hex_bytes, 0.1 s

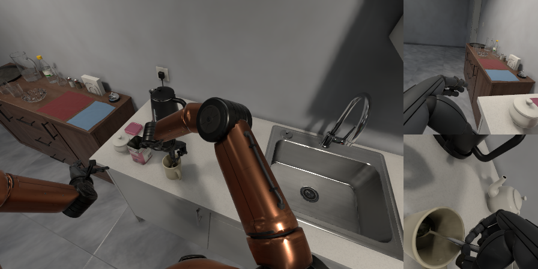R -93 672 499, 15 95 -26, 44 17 88, 1, tips 15 27 90, 16 43 92, 6 37 57, -9 35 51. L -402 609 426, 18 56 80, 98 0 -22, 81, tips 13 18 99, 17 -97 100, 3 -97 102, -11 -97 98. Camera 778, 0 72 69, 100 0 0

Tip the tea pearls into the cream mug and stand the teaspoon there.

800800800800800800FE4800800800800800800800800800800800800800800800800800800000800800800800800800800800800800800800
